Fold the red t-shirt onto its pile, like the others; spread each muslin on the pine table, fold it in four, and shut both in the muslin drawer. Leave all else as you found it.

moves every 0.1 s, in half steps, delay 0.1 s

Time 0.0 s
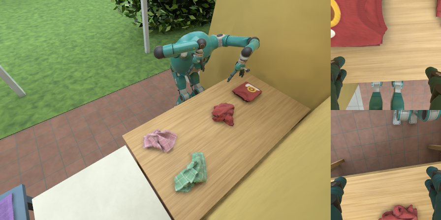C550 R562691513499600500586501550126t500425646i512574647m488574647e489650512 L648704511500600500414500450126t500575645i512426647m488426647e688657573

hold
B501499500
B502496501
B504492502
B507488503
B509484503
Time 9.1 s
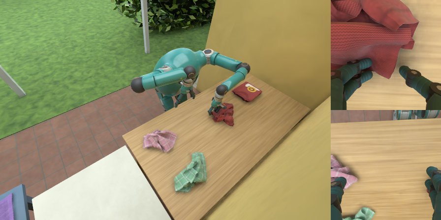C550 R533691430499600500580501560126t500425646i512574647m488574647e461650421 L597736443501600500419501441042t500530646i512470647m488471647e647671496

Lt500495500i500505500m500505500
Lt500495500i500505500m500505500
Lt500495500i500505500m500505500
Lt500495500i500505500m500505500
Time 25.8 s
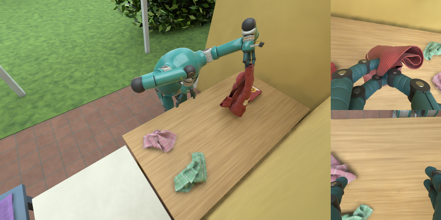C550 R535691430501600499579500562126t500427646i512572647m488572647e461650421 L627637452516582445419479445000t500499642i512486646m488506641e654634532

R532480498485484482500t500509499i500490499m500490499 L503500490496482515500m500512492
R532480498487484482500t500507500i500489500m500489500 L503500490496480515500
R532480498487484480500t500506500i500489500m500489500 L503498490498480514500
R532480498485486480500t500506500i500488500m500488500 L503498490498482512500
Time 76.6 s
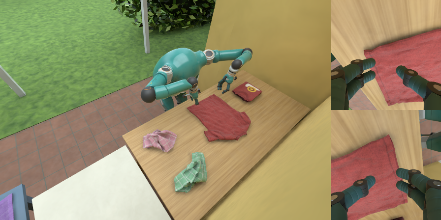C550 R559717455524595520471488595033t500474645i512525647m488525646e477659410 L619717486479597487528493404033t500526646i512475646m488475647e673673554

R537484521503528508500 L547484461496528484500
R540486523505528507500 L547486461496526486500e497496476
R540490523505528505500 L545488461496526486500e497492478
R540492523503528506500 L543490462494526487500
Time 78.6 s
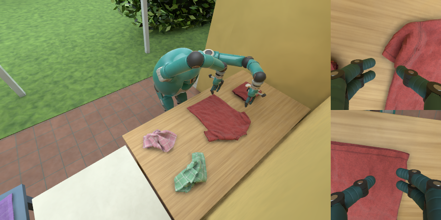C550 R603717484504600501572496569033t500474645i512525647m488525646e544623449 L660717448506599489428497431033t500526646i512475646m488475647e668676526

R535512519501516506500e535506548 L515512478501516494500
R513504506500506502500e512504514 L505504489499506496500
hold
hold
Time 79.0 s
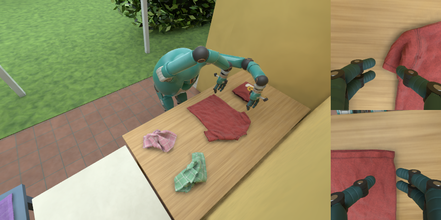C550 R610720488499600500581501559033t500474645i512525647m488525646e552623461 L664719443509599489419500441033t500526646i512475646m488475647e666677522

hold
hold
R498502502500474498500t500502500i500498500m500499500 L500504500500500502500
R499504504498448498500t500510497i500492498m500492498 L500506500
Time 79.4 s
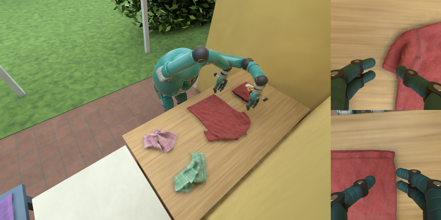C550 R610720488499600500579500561033t500474645i512525647m488525646e551623461 L663719443509599489419500441033t500526646i512475646m488475647e666677522

R499506504498438500500t500503499i500497499m500497499 L500508500502500502500
R501506504500436500500t500511497i500491498m500491498e509528466 L500508502502500502500
R501508504500438500500t500496502i500503501m500502501e510538456 L500508502502500502500
R501508504500438500500e511546452 L502506500502500502500
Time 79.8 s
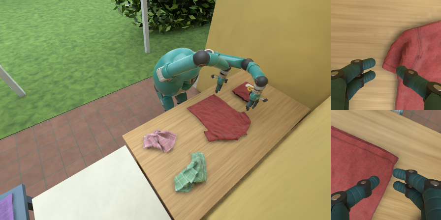C550 R610721489500600500549500587021t500481644i512519645m488519645e553627456 L663721444508599490419500441033t500526646i512475646m488475647e666677522

R501508504498438500500e513552452 L502506500503500504500
R500506502498438500500e511548460 L500506500503500504500
R501506504500438500500 L500508500502500502500
R501508504500438500500 L500508502502500502500
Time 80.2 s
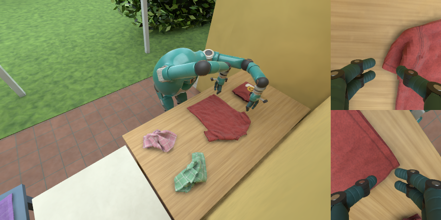C550 R610722490500600499504501600028t500477646i512522646m488522646e555637446 L664722444505599491419499441033t500526646i512475646m488475647e666678521

R501506504500438500500 L500506502502500502500
R501508504500436500500 L500508500502500502500
R501508504500438500500 L500508500502500502500
R501508504498438500500 L500510500502500502500
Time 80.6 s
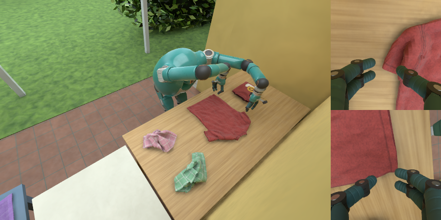C550 R610724491500600500453500588029t500476646i512522646m488522646e557642443 L664724444504600493419499441033t500526646i512475646m488475647e666679521

R501508506498436500500 L500510500502500502500
R503508506500438500500 L500508500502500502500
R501510504500438500500 L500508502504500501500
R501510504500436500500 L502508502
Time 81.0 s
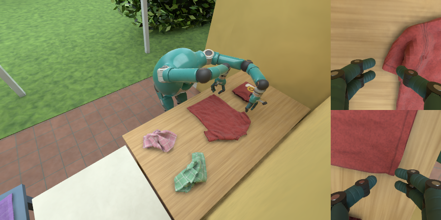C550 R610726492500600500422500562029t500476646i512522646m488522646e558647442 L664726444503600495419499441033t500526646i512475646m488475647e666680520

R501510504498436500500 L502508500502500502500
R501508504498438500500 L500510500
R501508504500438500500e506512499 L500510500502500502500
R501510504500436500500 L502510500502500502500
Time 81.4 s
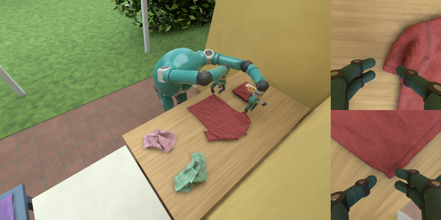C550 R610728493500600499401500514029t500476646i512522646m488522646e560651440 L664728444502600497419499441033t500526646i512475646m488475647e665681519

R503510504500436500500 L500508500502500502500
R503510504500438500500 L500510502502500502500
R501508504498438500500 L500508500502500502500
R501510504498442500500 L500510500502500502500
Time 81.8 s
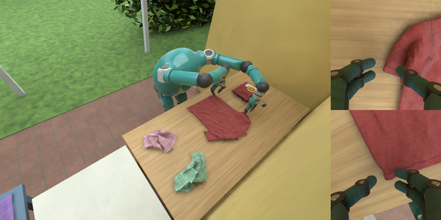C550 R611730494500600500406500467029t500476646i512522646m488522646e561655440 L664730444500600499419499441033t500526646i512475646m488475647e665681519

R501506504500464500500
R500502502500486500500
R500500500500498500500
hold
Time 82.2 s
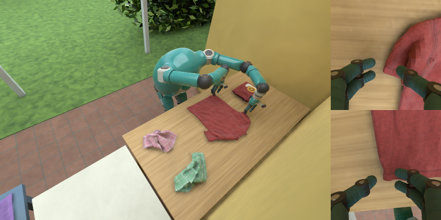C550 R611731495500600500416500446029t500476646i512522646m488522646e562657440 L664731444500600499419499441033t500526646i512475646m488475647e665682518

L500500500
R504506497500500500500 L500506500
R506512497500498500500 L498512500
R508516497 L498514500502500500500
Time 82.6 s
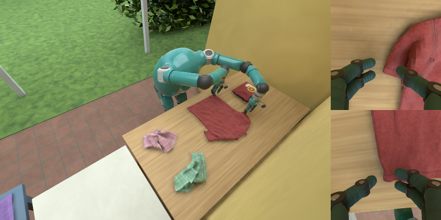C550 R611731494500600500415500447029t500476646i512522646m488522646e562658440 L664731444500600499419499441033t500526646i512475646m488475647e665682518

R507514495502498500500 L498514500
R508514497502496500500 L498514500
R506514497 L498514500
R504510499
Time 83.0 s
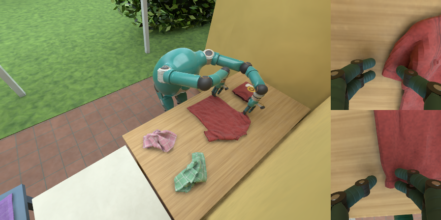C550 R613735494500600501417501445029t500476646i512522646m488522646e562660439 L663735444500600500419500441033t500526646i512475646m488475647e665683518

hold
L500500500
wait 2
R500502500 L500502500
R500504500 L500504500
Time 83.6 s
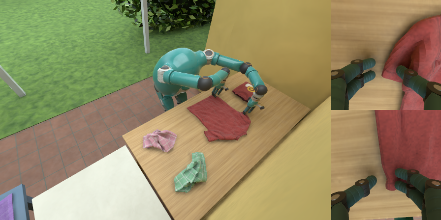C550 R613736493500600501417501445029t500476646i512522646m488522646e563661440 L663736444500600500419500441033t500526646i512475646m488475647e665684518

R500506500 L500506500
R500506500 L500506500
R500506500 L500506500
R500504500 L500506500
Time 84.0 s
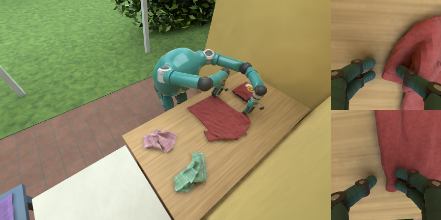C550 R613737493500600501417501445029t500476646i512522646m488522646e563662439 L663737444500600500419500441033t500526646i512475646m488475647e665685518

R500504500 L500506500
R500506500 L500506500
R500506500 L500506500
R500506500 L500506500
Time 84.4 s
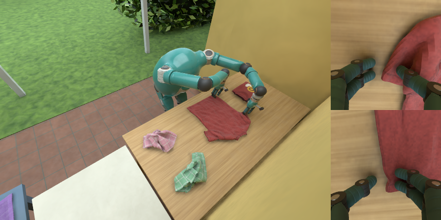C550 R613738493500600501417501445028t500476646i512522646m488522646e563662440 L663738444500600500419500441033t500526646i512475646m488475647e665685518

Rm500501501 L500506500
L500508500
hold
Ri500500501m500502501
Lt500501500
hold
Rt500505500i500497501m500497501 Lt500497500i500504500m500504500
Ri500496501m500496501 Lm500505500
Rt500505500i500495500m500495500 Lt500496500i500505500
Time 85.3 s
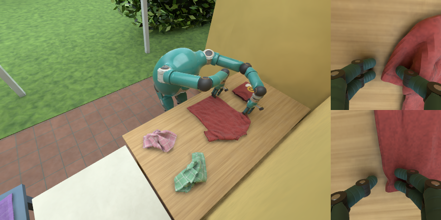C550 R613738493500600500417500445027t500477646i512522646m488521646e563662440 L663738444500600500419499441032t500525645i512476646m488476646e665685518

Rt500505500i500494500m500494500 Lt500496500i500504500m500505500
R502504500t500505500i500495500m500495500 L502506502i500504500m500505500
Rt500505500i500495500m500495500 Lt500497500i500504500m500505500
Rt500505500i500495500m500495500 Lt500497500i500504500m500505500
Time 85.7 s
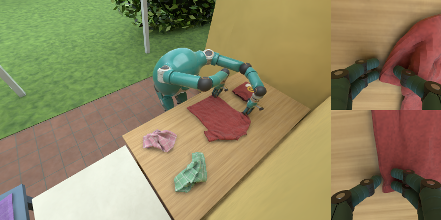C550 R613738493500600500417500445013t500485646i512515647m488515647e563662440 L663738444499600500419499441021t500520645i512482646m488482646e665685518

Rt500505500i500495500m500495500 Lt500497501i500504500m500505500
R500504500t500505500i500495500m500495500 Lt500497501i500504500m500505500
Rt500505500i500495500m500495500 Lt500496500i500504500m500505500
Rt500505500i500496500m500495500 L502508502t500495500i500505500m500505500
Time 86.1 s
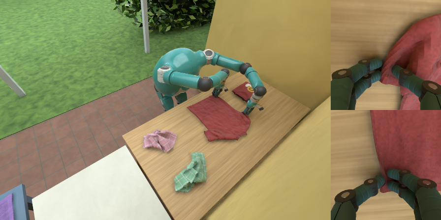C550 R613738493500600500417500445003t500490646i512511646m488510646e563662440 L663738444499600500419499441014t500518645i512486646m488487647e665685518

R502506500t500506499i500496500m500495500 Lt500495500i500505500m500505500
Rt500506499i500495500m500495500 Lt500496500i500505500m500505500
Rt500502499i500495500m500497500 Lt500496500i500505500m500505500
R502504500t500508496i500495498m500495498 Lt500496500i500505500m500505500
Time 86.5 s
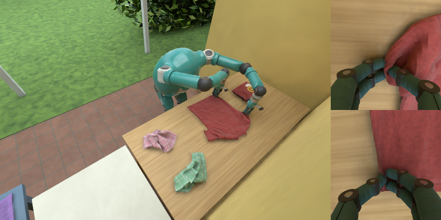C550 R613738493500600500417501445000t500492647i512507647m488506647e563662439 L663738444500600500419499441003t500512645i512492647m488494647e665685518

Rt500521489i500486493m500485493 Lt500496501i500505500m500506500
Rt500531481i500478488m500477488 Lt500498501i500505500
R500504500t500533477i500477486m500475485 L502508502t500495498i500505498m500506497
Rt500532478i500478487 L502508502t500482491i500515493m500516492
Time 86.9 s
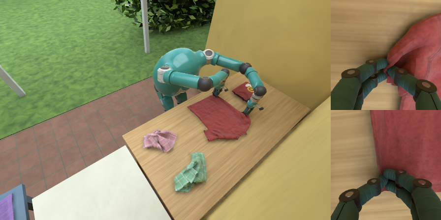C550 R613738493500600500417501445000t500495646i512505646m488506647e563662440 L663738444500600500419499441000t500511646i512495647m488496648e665685518

R500506500t500530479 Lt500471483i500523487m500524486
Lt500468480i500525485m500527484
Rm500475486 Lm500526484
hold
hold
hold
hold
L502508502
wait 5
L502506502
hold
hold
hold
R500500500 L504498501
R500494500 L506488501
R498490500 L508480501
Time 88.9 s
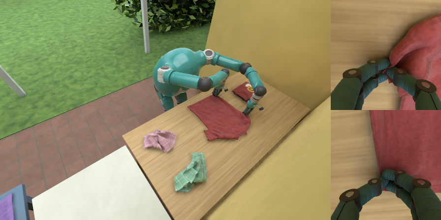C550 R613738493500600501417501444000t500496645i512502645m488505646e563662439 L663738444500600500419500441000t500508645i512498646m488498647e665685518

R498488498 L506476499
R498486498 L506476499
R498488500 L506478499
R498488500 L508478501
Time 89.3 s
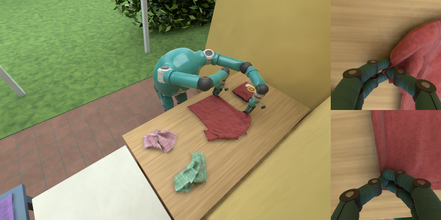C550 R613735493500600501417501445000t500496645i512502645m488505646e562661439 L665733444500600500419500441000t500508645i512498646m488498647e665683518

R500488498 L506480501
L504488499
R500498500
L500500500
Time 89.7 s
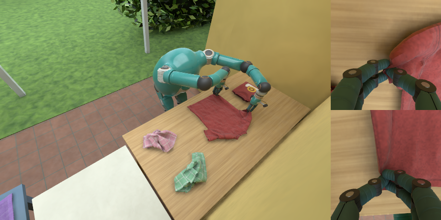C550 R612733493501600501417501445000t500496645i512502645m488505646e562660439 L666729444500600500419500441000t500508645i512498646m488498647e665681518

hold
hold
R496492499 L493484495
R491486495502500498500 L488466489
R489482493503498495500 L484460486
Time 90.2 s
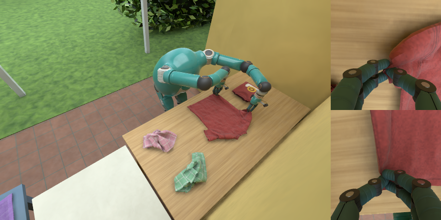C550 R612732493501600501417501444000t500496645i512502645m488505646e562659439 L665727444500600500419500441000t500508645i512498646m488498647e664680517

R491484493503498495500 L484464486
R491488493503500495500 L482468484
R489490493503500495500 L482470484
R489490493503498495500 L479474483501500496500
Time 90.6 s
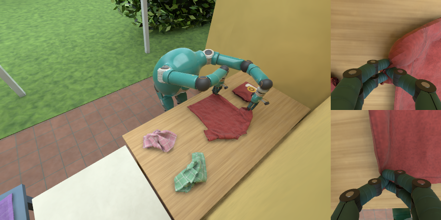C550 R610729491504600503417505444000t500496645i512502645m488505646e558658435 L662719440500600500419500441000t500508645i512498646m488498647e662677514

R489492491503498494500 L475478481
R486494490505498493500 L473480482503500494500e481480478
R484496490505498493500 L471480480503500494500e476468473
R484496490505498493500 L469482478503500492500
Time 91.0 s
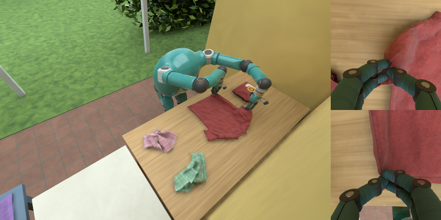C550 R607728490509599507418511443000t500496645i512502645m488505646e554657431 L656715436503600502419504441000t500508645i512498646m488498647e658673509

R486494490505498493500 L466480476503500492500
R484502490505498493500 L467492478505500493500e472484470
R486496488505498493500 L466486476503500494500
R484496490505498493500 L465490479503500494500e468480474
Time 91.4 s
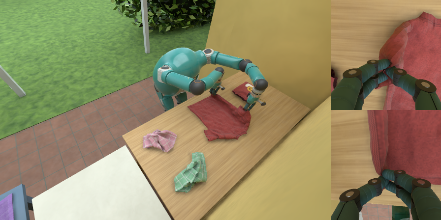C550 R604727487514598510420517442000t500496645i512502645m488505646e548657426 L650711431509600505420510441000t500508645i512498646m488498647e652668502

R486496490503498494500 L464492477503502494500
R486502490503500494500 L466500476503500494500
R486504490505500493500 L469506478503500494500
R486504490505500493500 L468506476503500494500
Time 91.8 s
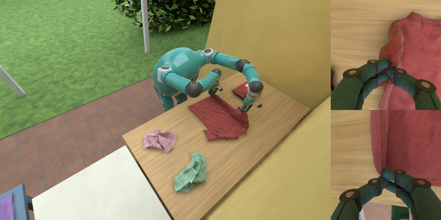C550 R601726485519597514422523443000t500496645i512502645m488505646e543658421 L642710426514599507420515442000t500508645i512498646m488498647e645665496

R487504492505500493500 L466510476503500494500
R487506492505500493500 L467516478503500494500
R486508490505500493500 L469518478503500494500
R488510489507500493500 L469520478503500495500
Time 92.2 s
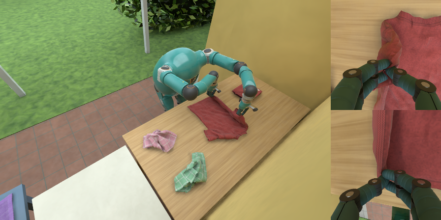C550 R599727484523596517423529443000t500496645i512502645m488505646e537660417 L636712422518598509421520442000t500508645i512498646m488498647e637665489

R489510491505500491500 L469522478503500495500
R489510493505500493500 L471522480503500494500
R489508491505500493500 L473522482503500494500
R489510491505500493500 L475524483503500495500
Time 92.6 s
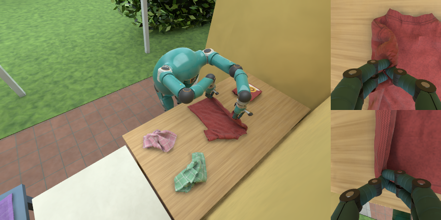C550 R596729482529593522425536445000t500496645i512502645m488505646e532663413 L629717417522597513422525443000t500508645i512498646m488498647e628667484

R491510493503500494500 L478526485503500495500
R493510495503500495500 L478530485503500495500
R493510495503500495500 L478532487503500494500
R491510493505500493500 L480534489
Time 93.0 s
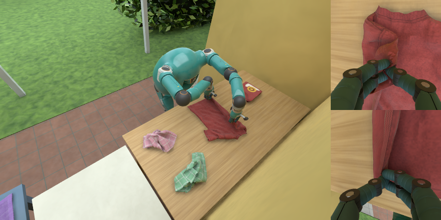C550 R594731480533591524426541446000t500496645i512502645m488505646e527666411 L624723413525596515423530443000t500508645i512498646m488498647e618671479

R491510493 L482536488501500496500
R493510495503500495500 L482538488503500495500
R495510497503500495500 L484536490503500495500
R496508499 L491524493501500496500
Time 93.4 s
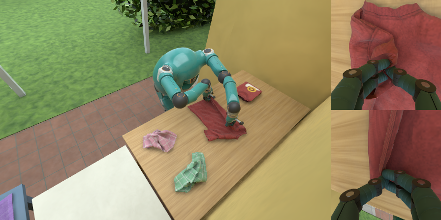C550 R593733479536589527428545447000t500496645i512502645m488505646e522669409 L621730411528594517424533444000t500508645i512498646m488498647e608676476

R500502500502500498500
R500500500
hold
hold
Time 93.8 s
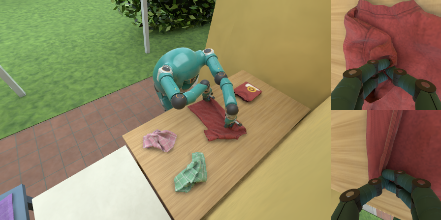C550 R593734479538588528429547448000t500497645i512502645m488505646e521670408 L620733411530594518425535444000t500508645i512498646m488498647e602678475

hold
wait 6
R498502498 L502502502
R493502495 L505504503
R489502493 L508504503
